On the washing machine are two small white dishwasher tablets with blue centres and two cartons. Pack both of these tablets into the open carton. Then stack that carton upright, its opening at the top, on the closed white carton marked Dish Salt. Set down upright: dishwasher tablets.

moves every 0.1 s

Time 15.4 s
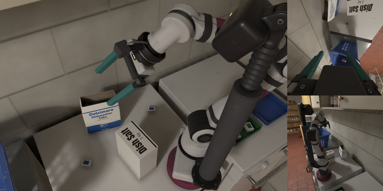C549 R478613348434575504537537415080

hold
R499505503
R498513507500500500468
R497526513499501499500
R496539520498502499500
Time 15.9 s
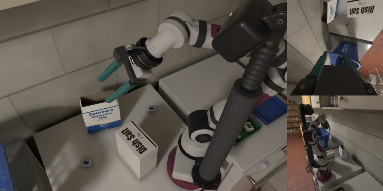C549 R477621352434575503537536414048

R494547526497504498500
R494549528496505497500
R495550529495506496500
R495549530495506496500
R496548531496506496500
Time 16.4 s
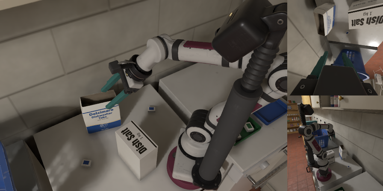C549 R474647366439579502531526408048

R497548532496507496500
R500548533496507497500
R504547535496507498500
R510545536497506498500
R516543536497506498500
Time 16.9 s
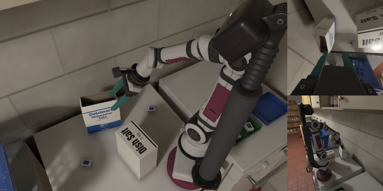C549 R476671384442582501522517404048

R521541535496507499500
R526539533496507500500
R530538531497507501500
R532538530497507501500
R532538529496506502500
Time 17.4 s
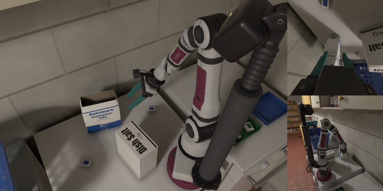C549 R490691401440580501510509401048

R533538528496506502500
R533538526496506501500
R533539526496506501500
R531539524497506500500
R528537522498505500500
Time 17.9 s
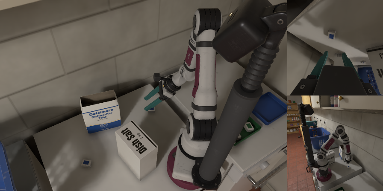C549 R507711414437577501500501400048

R522530517
R515521512500501499500
R507511507
R503504503
hold
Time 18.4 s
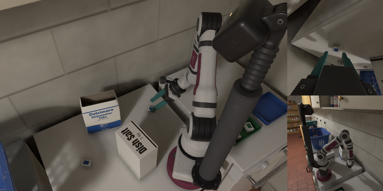C549 R513719418437578501499500400048

R500500500
hold
R500502500
R500505499500501500500
R500509499500502500500
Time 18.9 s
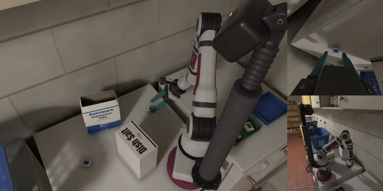C549 R512721418437578502498500400048

R500513499
R500512499
R500507499500501499472
R500503500
R500502500500500500500
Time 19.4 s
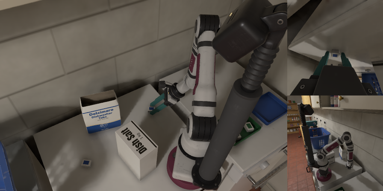C549 R512725418438578503496500400033

hold
R500501500
hold
hold
R500501500500500500490
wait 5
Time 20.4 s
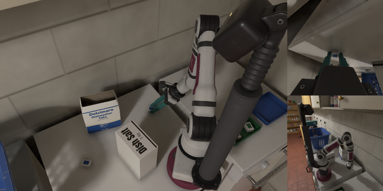C549 R512725418437578502496500400025

R500492500
R499481500501498499500
R495466499504491496500
R489456497507483493500
R483455495509477491500
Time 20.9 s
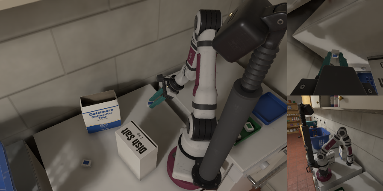C549 R510712417442582500508506401025

R480458495509474490500
R477461495508472491500
R476462496507471492500
R475464495507470492500
R475464494506470493500
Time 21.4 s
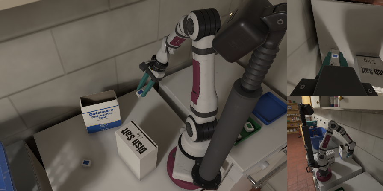C549 R499692415461591489557515419025

R473466493505470494500
R471469491505470494500
R468474489505469494500
R466479487505469494500
R464485484504470494500
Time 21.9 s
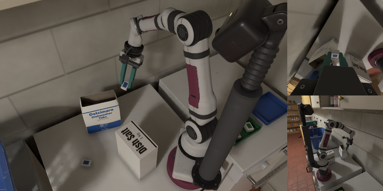C549 R484677410481597483592511462025

R462490483503470495500
R461494483502469495500
R460497483501470495500
R459500482500472496500
R460502482499476497500
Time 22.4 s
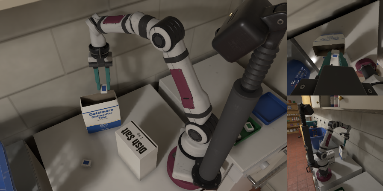C549 R463673401502598481599501515025

R468504486499485498500
R478504491500493500500
R489503496
R496501498
hold
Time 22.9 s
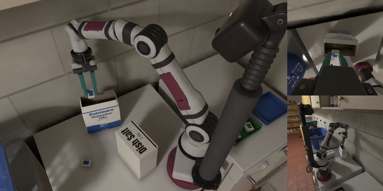C549 R454675397506598482596500529025

hold
R501509499499500500500
R501520498499499500500
R501532497
R501541498
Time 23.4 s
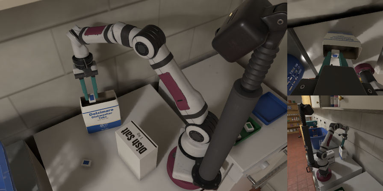C549 R454682396506598481596500530025

R501545498
R501544498
R500538498
R500532499
R500522499
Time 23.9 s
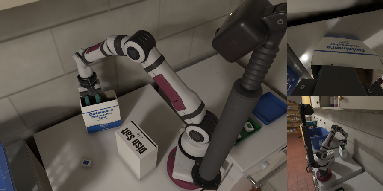C549 R454704395506598481596500530025

R500513499500500500510
R500506500
hold
hold
hold
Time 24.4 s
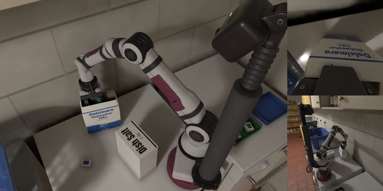C549 R454708395506598481596500530035

hold
R500492500
R500483500
R500470501
R500460502
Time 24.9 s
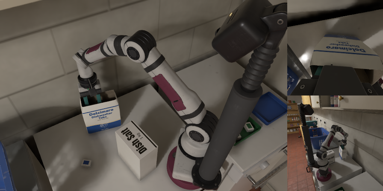C549 R454700395506598481596500530035

R499455502
R499455500
R499459489500497500500
R498465475500493500513
R497479458500484499500
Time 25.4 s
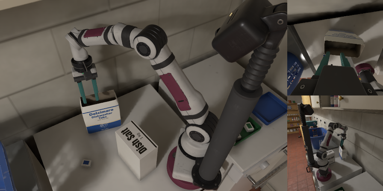C549 R453679391506598482594500534035

R497495446500475498500
R496513445499470498500
R495528451498469497500
R494541460498469497500
R494550468498468497500
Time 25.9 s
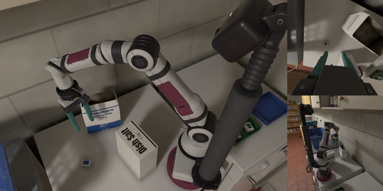C549 R451684368517598487570497572048

R494553472497469497500
R495553472496470497500
R495550473496472497500
R496546475496476497500
R498535483497485498500
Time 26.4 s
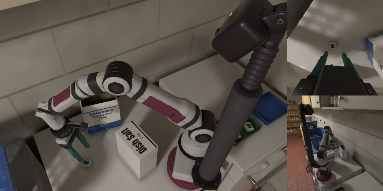C549 R448713352530595495519499598048

R499524492
R499512497499498501500
hold
hold
hold
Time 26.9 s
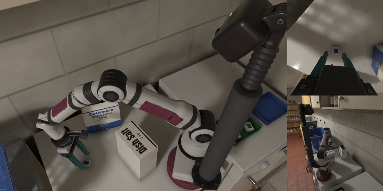C549 R448719350530595495513501599048

R499504501501500500500
R499508502501499500500
R499511502
R500513501500499500500
R500510500
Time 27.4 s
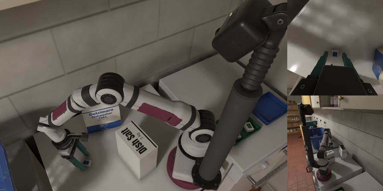C549 R448724351531595496512500599048

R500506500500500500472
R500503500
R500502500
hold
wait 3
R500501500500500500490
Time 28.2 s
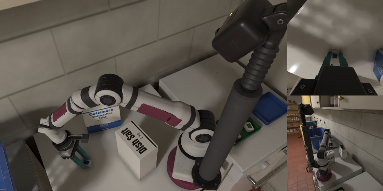C549 R448725351531595496512500599026

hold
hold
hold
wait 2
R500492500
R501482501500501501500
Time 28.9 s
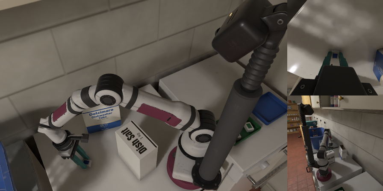C549 R448724350531595496512500599025

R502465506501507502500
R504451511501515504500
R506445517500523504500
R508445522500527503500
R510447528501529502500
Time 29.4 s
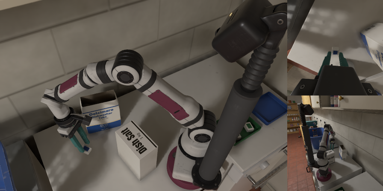C549 R450700357521597489541501591026

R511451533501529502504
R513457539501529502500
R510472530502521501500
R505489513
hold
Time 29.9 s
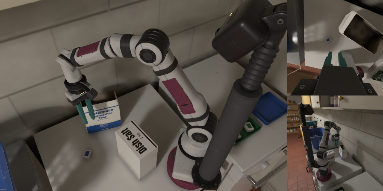C549 R455682371512598485573502568020

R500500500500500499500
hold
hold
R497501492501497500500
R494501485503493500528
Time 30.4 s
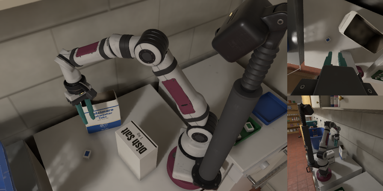C549 R454682370513598485572501569020

R492503482505484500500
R493505483507476500500
R494507485507472499500
R494509486506471497500
R494511487505471496500
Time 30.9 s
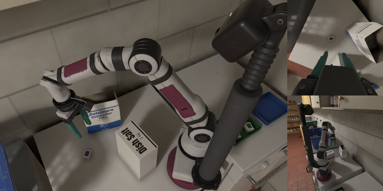C549 R451685362517598503538491592048

R495512489505471495500
R496514491505472495500
R497515493505472494500
R499517495504471494500
R499518498504471493500
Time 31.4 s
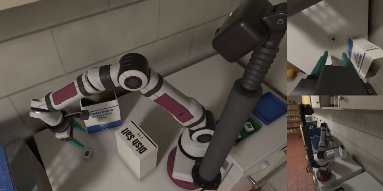C549 R449693357521595522485481597048

R499519501504472493500
R499519502505472492500
R500519503505472492500
R500518505505472492500
R499518505505472491500
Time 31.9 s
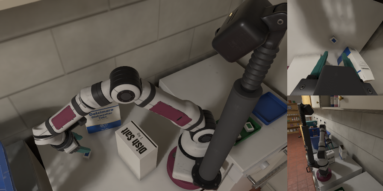C549 R449703359519589541436480574048

R498519504505472490500
R498519502505473489500
R498519501506474488500
R497518500506476488500
R498517500505479488500
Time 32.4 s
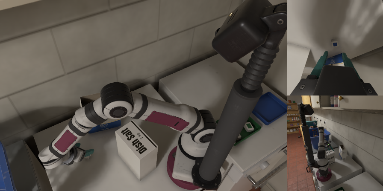C549 R448713360514581557406492534048

R499516500503485491500
R499515500502491495500
R499509500
R500503500
hold
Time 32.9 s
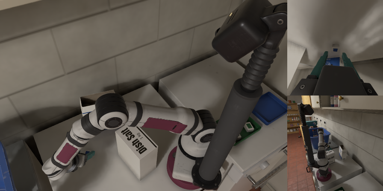C549 R447719360512578562402500519048

hold
R500503500
R500507500
R499511500500499500500
R499513499
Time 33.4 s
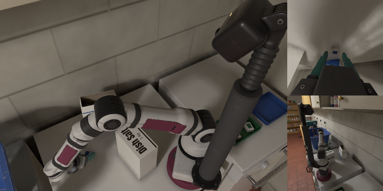C549 R447722360511578562402500518048

R500510499
R500506500500500500472
R500504500
hold
hold
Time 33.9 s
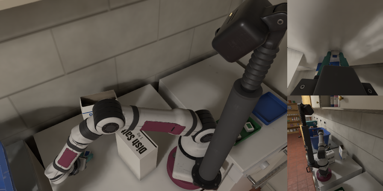C549 R447725360511578562402500518026

hold
hold
hold
hold
R500500500500500500490
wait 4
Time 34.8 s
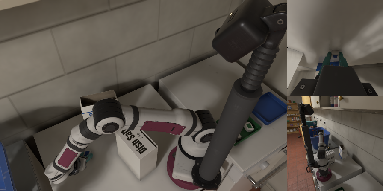C549 R447725360511578562402500518025

R501492501
R502481501498500500500
R505466504494499501500
R510455508489498502500
R514449510486495501500
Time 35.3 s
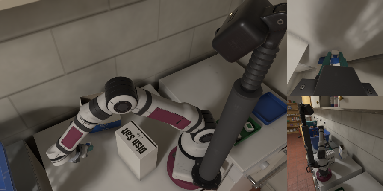C549 R450710362507585553401499515025

R515447511485491499500
R515448515486489498500
R515451521486488498500
R515455528487487499500
R514459534488487500500
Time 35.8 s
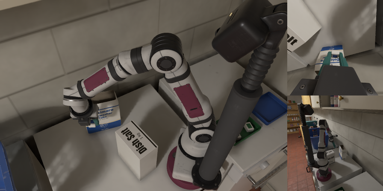C549 R458684373499596529400501493025

R514466541490487500500
R513474547492486500500
R512483549496487499500
R511491547500489499500
R508497536
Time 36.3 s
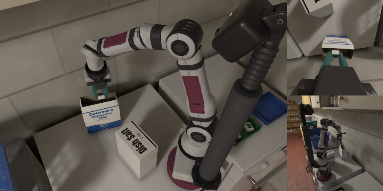C549 R464674396494598518404499472025

R505501523501497499500
R502502512
hold
R500500501501500500500
hold
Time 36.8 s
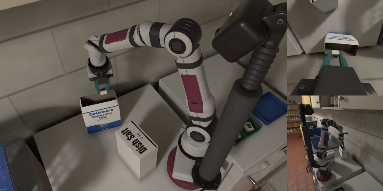C549 R465675400494598519404500470025

hold
R499509500
R498520501500499501500
R498533501
R499541502
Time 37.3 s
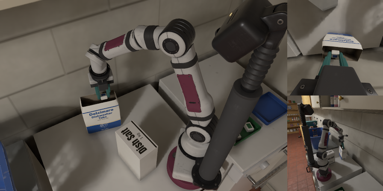C549 R464685400494598519405500470025

R499545502
R500544502
R500539502
R499532501
R499522501
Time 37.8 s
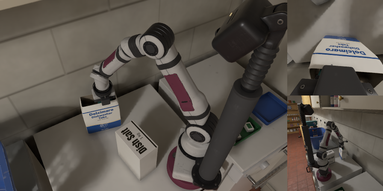C549 R464705401494598519405500470025

R500513500500500500510
R500506500
R500502500
hold
hold
hold
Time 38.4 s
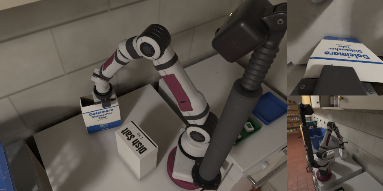C549 R464708401494598519405500470035

R500492500
R500482499
R500469499
R500460498
R501454498
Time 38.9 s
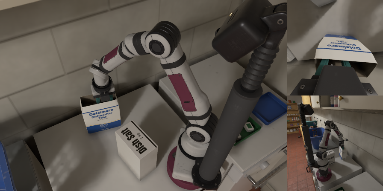C549 R464696401494598519405500470035

R501453497
R498453496498505502500
R495455494495512506540
R494462494491519509540
R495469495488524511540
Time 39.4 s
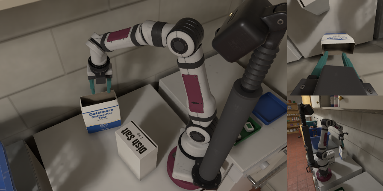C549 R463672398488598514402490485054

R499473499487526511527
R503475502486526510500
R509479505485526509500
R513483508485526509500
R517493511484526509500
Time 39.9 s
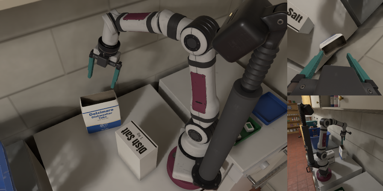C549 R465660400472596498410475536080

R518503512484526508500
R514513510484526508500
R508520507484525508500
R501524502483525508500
R496525498482524507500
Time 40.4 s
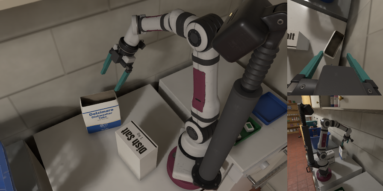C549 R471667404453588487442481579080

R491524494482522506500
R489522492484519505500
R489518492489513504500
R490514494493507502500
R494508496
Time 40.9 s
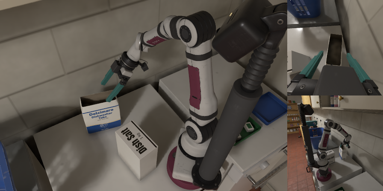C549 R466678401442579481469499595080

hold
hold
hold
R496507499500501501500
R491515497
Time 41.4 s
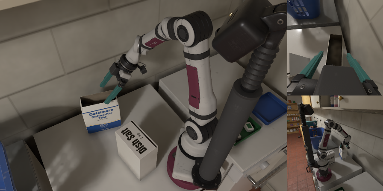C549 R464680400441579481470500595080

R488524496
R487531496
R487532495
R489528496
R492519498
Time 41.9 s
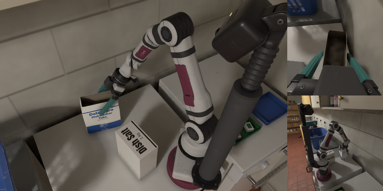C549 R458695398441579481470500595080

R496510499
R498505499
R499503499
hold
hold
R500500500500500500483
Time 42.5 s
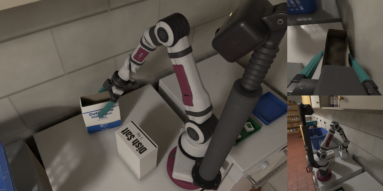C549 R457697398441579482470500595080

hold
hold
hold
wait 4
R500496500
R500489499
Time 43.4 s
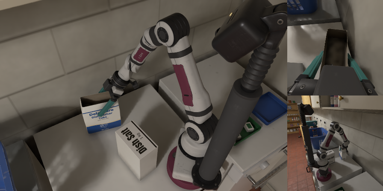C549 R457697398441579482470500595071

R499475498502502499500
R500463495505504499500
R501451493509506499500
R502446491511507498500
R504449489510509498490
